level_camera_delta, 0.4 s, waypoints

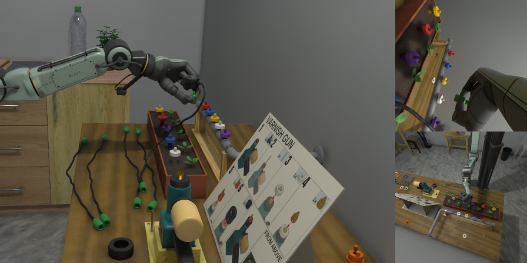R 24 352 1281, 80 54 -26, 40 -15 91, 4, tips 24 39 128, 24 69 130, 8 54 76, -14 51 67. Base. Camera 564, 2 33 94, 100 -7 0

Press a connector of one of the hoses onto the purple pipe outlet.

R573511448488493487496t502516492i503486492m500500500r500500500 B500500500
